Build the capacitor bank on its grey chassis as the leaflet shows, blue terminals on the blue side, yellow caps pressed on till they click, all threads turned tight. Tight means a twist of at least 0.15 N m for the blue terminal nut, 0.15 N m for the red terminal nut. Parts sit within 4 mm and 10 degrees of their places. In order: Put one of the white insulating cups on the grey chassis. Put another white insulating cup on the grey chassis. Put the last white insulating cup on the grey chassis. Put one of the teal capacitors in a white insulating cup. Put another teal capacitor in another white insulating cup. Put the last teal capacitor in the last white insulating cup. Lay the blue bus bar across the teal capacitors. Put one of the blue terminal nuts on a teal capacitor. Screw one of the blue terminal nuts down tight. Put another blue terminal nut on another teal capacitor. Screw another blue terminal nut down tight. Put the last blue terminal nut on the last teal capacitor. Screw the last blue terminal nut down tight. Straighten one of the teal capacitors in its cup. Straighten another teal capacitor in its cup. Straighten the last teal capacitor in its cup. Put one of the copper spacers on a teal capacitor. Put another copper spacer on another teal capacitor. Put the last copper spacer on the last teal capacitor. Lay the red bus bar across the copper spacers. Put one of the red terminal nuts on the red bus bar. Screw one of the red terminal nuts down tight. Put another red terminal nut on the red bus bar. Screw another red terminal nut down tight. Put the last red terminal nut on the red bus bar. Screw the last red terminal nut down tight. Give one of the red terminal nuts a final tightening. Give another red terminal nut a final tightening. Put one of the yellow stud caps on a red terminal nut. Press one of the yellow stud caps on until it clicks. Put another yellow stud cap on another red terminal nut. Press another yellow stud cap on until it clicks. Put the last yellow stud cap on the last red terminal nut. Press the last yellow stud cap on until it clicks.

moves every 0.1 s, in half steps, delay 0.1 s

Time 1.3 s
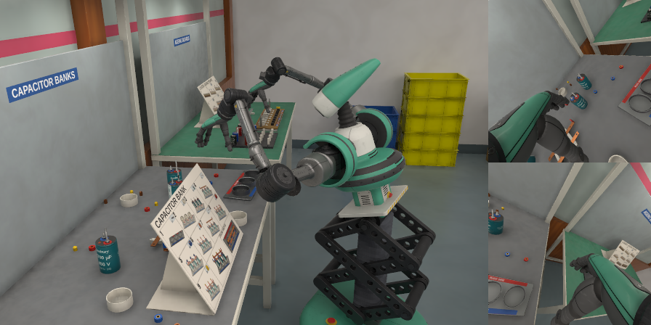C521 R513620728500600500418500558096t515488623i521606624m504606625r487607622l472604602e600607754 L472627622500600499582500443096t515512623i521394624m504394625r487393622l472396602e521634551

hold
E510495
E534481
E568462
E601444
E624431
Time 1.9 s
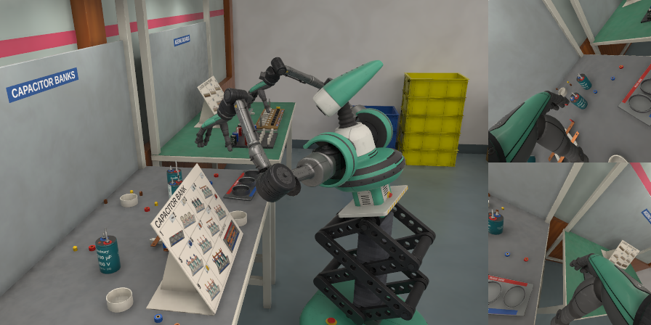C521 R513620728500600500418500558096t515488623i521606624m504606625r487607622l472604602e600607754 L472627622500600499582500443096t515512623i521394624m504394625r487393622l472396602e521634551

E631428
E620434
E592449
hold
hold
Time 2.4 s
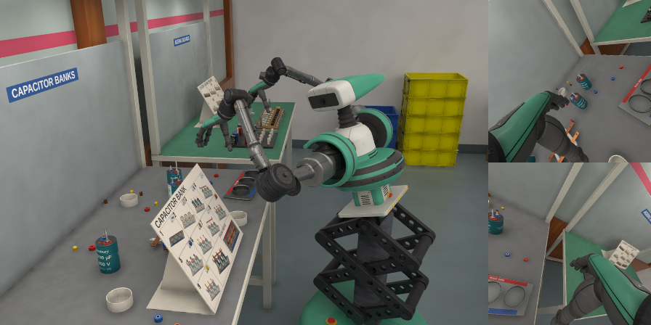C521 R513620728500600500418500558096t515488623i521606624m504606625r487607622l472604602e600607754 L472627622500600499582500443096t515512623i521394624m504394625r487393622l472396602e521634551

hold
hold
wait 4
Rr500497501
Ri501500500m501500500r500476499l501488505
Ri502500500m502500500r501442481l505457504
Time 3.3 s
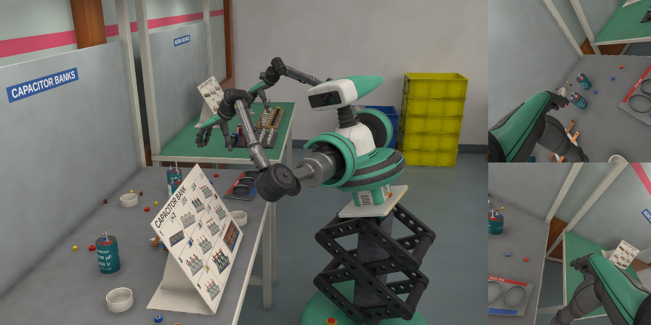C521 R513620728500600500418500558096t515488623i521606624m504606625r487606622l472604602e600607754 L472627622500600499582500443096t515512623i521394624m504394625r487393622l472396602e521634551

Ri502500500r502442455l507438480
Rr503465451l505452456
Rl502481459
Rl500499478
Rl500501493
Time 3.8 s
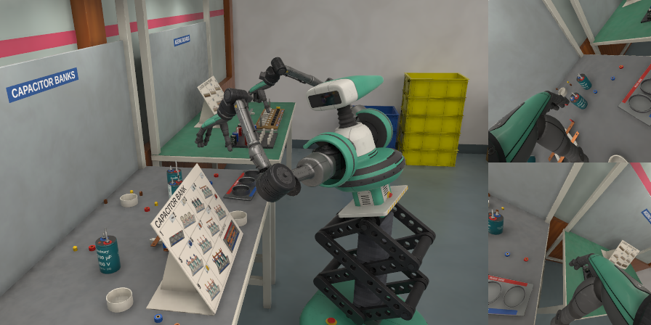C521 R513620728500600500418500558096t515488623i523605624m506606625r490539571l478538565e600607754 L472627622500600499582500443096t515512623i521394624m504394625r487393622l472396602e521634551

Rr500501496l501501496 L499496497500502500500
L497486493500506500500
L496474488500514500500
L493462486500522500500
L492454483502526501500
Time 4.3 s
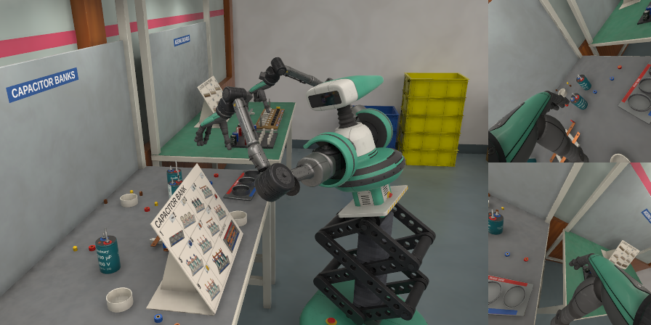C521 R513620728500600500418500558096t515488623i523606624m506606625r490540567l479539559e600607754 L472625621500600499579499439096t515512623i521394624m504394625r487393622l472396602e520634552

L492452483502528501500
L492454483500526500500
L494462484500522500500
L494474487500514500500
L497486493
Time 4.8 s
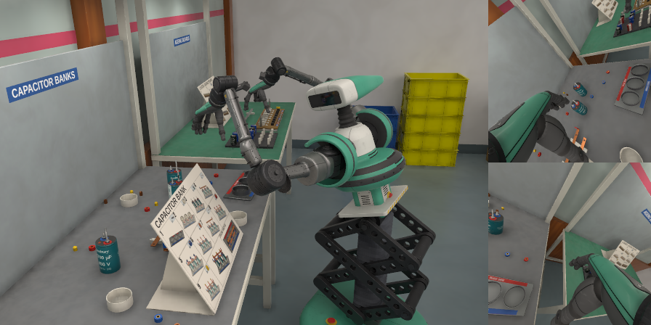C521 R512620728500600500418500558096t515488623i523606624m506606625r490540567l479539559e600607754 L469613617500600500563500422096t515512623i521394624m504394625r487393622l472396602e514632559

L499494497
hold
hold
B501501501
B503507506
B507518515
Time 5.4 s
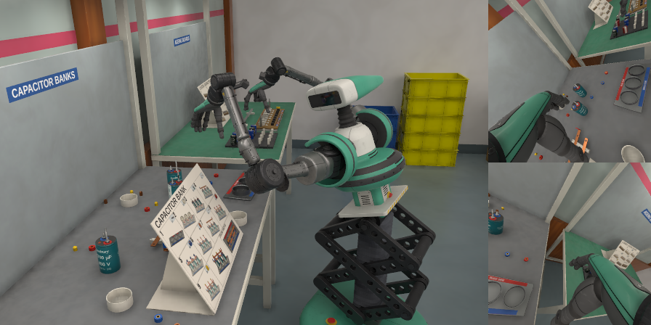C521 R512620728500600500418500558096t515488623i523606624m506606625r490540567l479539559e600607754 L469612616500600500562500421096t515512623i521394624m504394625r487393622l472396602e513632560

B512530526
R492500490 B517541535
B520550542
B522557548
B523562552
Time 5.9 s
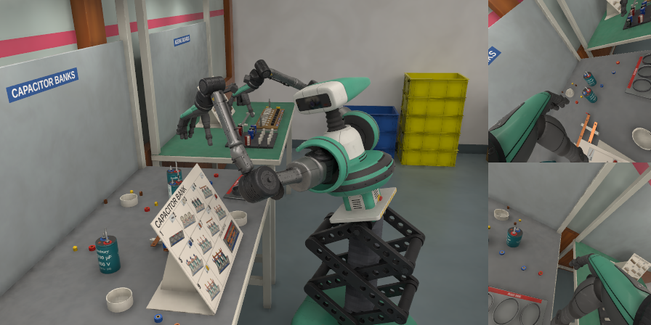C521 R490620708500600499413500549096t515488623i523606624m506606625r490540567l479539559e575607741 L457612592500600500569500428096t515512623i521394624m504394625r487393622l472396602e507632540

B524564555
B524565555
B524563554
B522558549
B520551544
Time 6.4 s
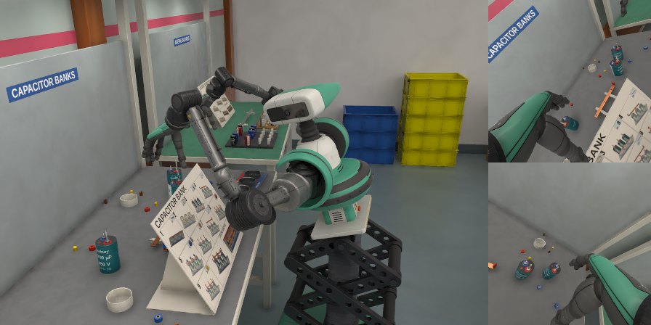C521 R448620656500600500405500530096t515488623i523606624m506606625r490540567l479539559e520607703 L440612536500600500583500444096t515512623i521394624m504394625r487393622l472396602e499632492

B517543537
B513533529
B509521519
B504510509
hold
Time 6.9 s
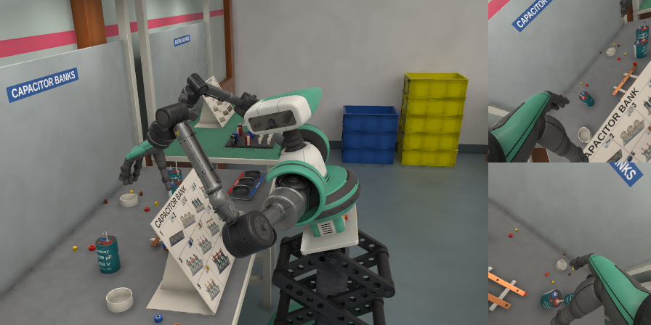C521 R431620626501600500402500520096t515488623i523606624m506606625r490540567l479539559e501607685 L436612505500600501588500453096t515512623i521394624m504394625r487393622l472396602e500632472

hold
hold
hold
R498500497
hold
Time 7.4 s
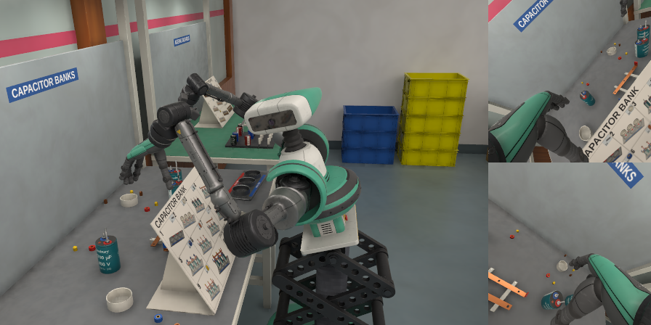C521 R432620627500600500402500520096t515488623i523606624m506606625r490540567l479539559e502607685 L437612506500600500588500453096t515512623i521394624m504394625r487393622l472396602e500632472

hold
hold
hold
hold
E496501
E480504
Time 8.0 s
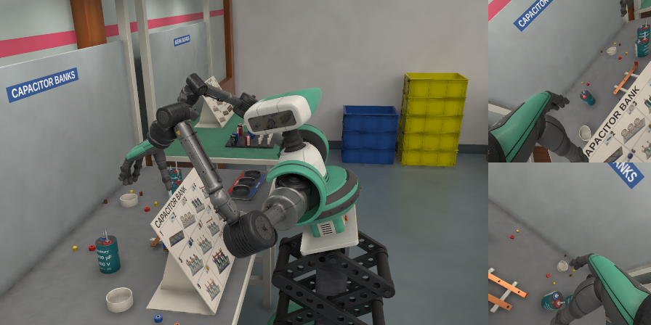C521 R432620626500600500402500520096t515488623i523606624m506606625r490540567l479539559e502607685 L437612506500600500588500453096t515512623i521394624m504394625r487393622l472396602e500632472

E454508
E423514
E392519
E366524
E346527
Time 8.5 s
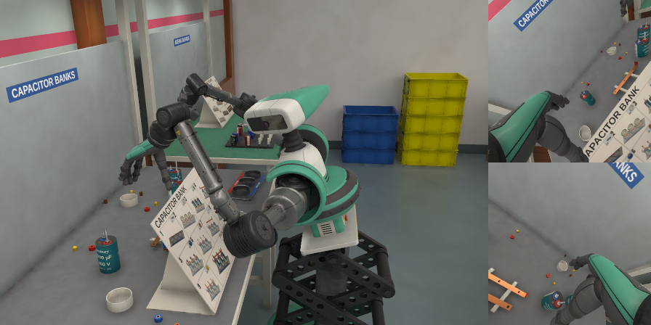C521 R432620626500600500402500520096t515488623i523606624m506606625r490540567l479539559e502607685 L437612506500600500588500453096t515512623i521394624m504394625r487393622l472396602e500632472

E333530
E327531
E329531
E339529
E357526
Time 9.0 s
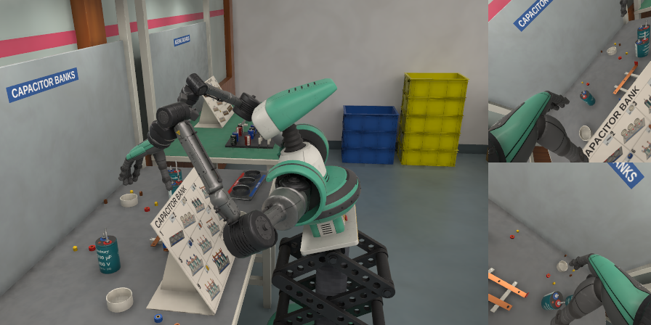C521 R432620626500600500402500520096t515488623i523606624m506606625r490540567l479539559e502607685 L437612506500600500588500453096t515512623i521394624m504394625r487393622l472396602e500632472

E381521
E411516
E444510
hold
hold
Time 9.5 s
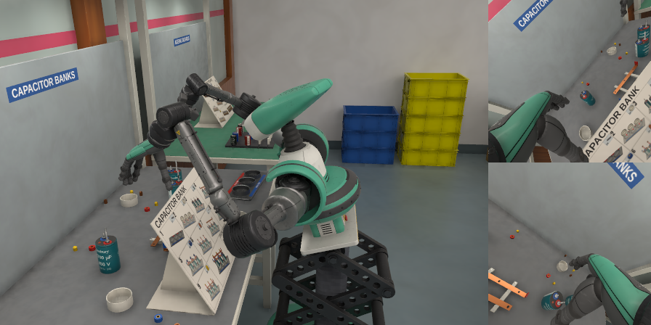C521 R432620626500600500402500520096t515488623i523606624m506606625r490540567l479539559e502607685 L437612506500600500588500453096t515512623i521394624m504394625r487393622l472396602e500632472

hold
hold
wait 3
R502500496499498499500
R503504486496494498500
R507510466490486495500e501496499
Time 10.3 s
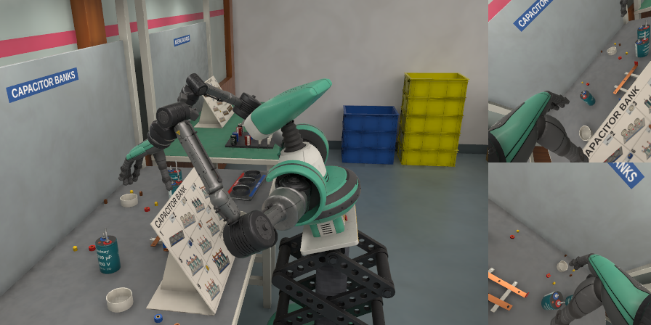C521 R432620626501600500402501520096t515488623i523606624m506606625r490540567l479539559e502607685 L437612506500600500588500453096t515512623i521394624m504394625r487393622l472396602e500632472

R512514445485476492500e504492499
R520516424476470489500e504488496
R528518409468464486500e504494499
R537512395460462485500e504488496
R545502389453462484500e504488496
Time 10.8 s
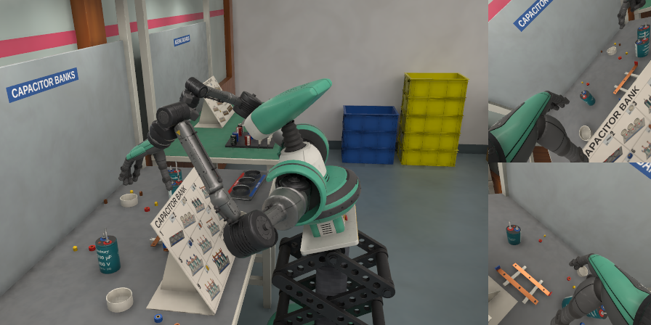C521 R437624608512598482401511494096t515488623i523606624m506606625r490540567l479539559e502605684 L437612506500600500588500453096t515512623i521394624m504394625r487393622l472396602e500632472

R552488382446464482500e504490496
R553476383439470480500e504490496
R546462390433478480500e507486496
R536446402430486480500e510482496
R522436417432496479500e507488496
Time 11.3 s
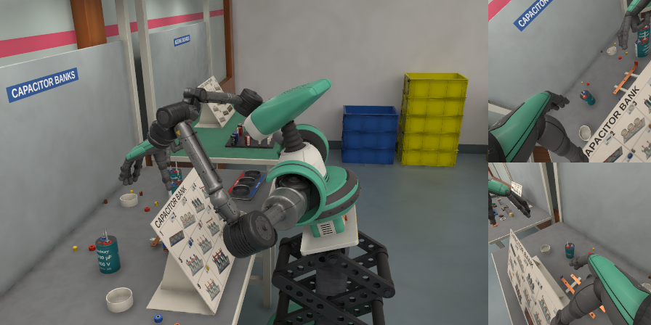C521 R450620581534578448408516464096t515488623i523606624m506606625r490540567l479539559e503602682 L437612506500600500588500453096t515512623i521394624m504394625r487393622l472396602e500632472

R506430435434506479500e506490497
R488432454437514479500e506490497
R474436469444520481500e507490499
R465446483454522482500e506492497
R464456493462522486500e504494499
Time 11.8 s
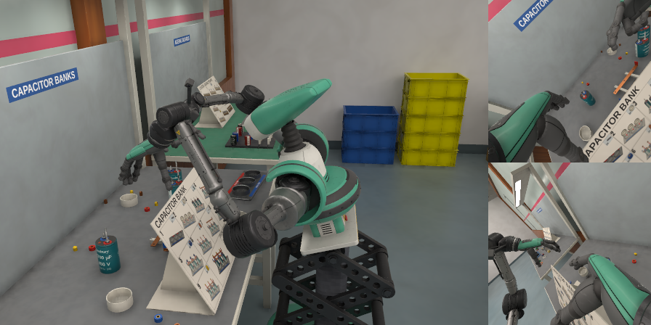C521 R449600564539529413408511463096t515488623i523606624m506606625r490540567l479539559e505598681 L437612506500600500588500453096t515512623i521394624m504394625r487393622l472396602e500632472

R465468500469522487500e504494499
R473480503479518489500e504494499
R481488503488512492500e503496500
Re500498500
hold
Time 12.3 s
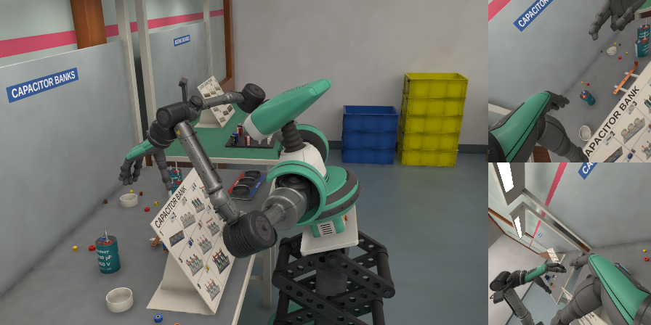C521 R442593563528508404405514474096t515488623i523606624m506606625r490540567l479539559e506597681 L437612506500600500588500453096t515512623i521394624m504394625r487393622l472396602e500632472

hold
hold
hold
R497496500496502498500
R486488499486508494500
R467476503472518485500
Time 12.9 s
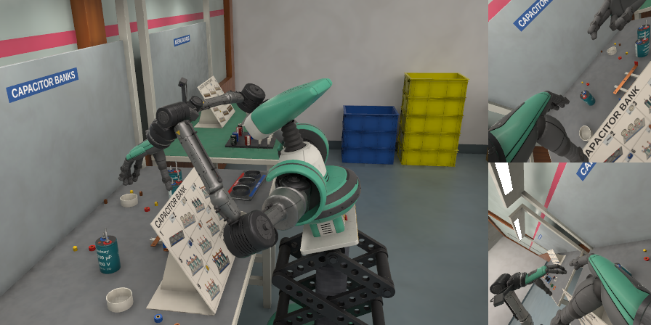C521 R441593563526505404404514475096t515488623i523606624m506606625r490540567l479539559e505598681 L437612506500600500588500453096t515512623i521394624m504394625r487393622l472396602e500632472

R451464509454526474500
R444452522439530469500
R446446536429526470500e468558510
R454448545430522474500e473556509
R467452544439514480500e480542505
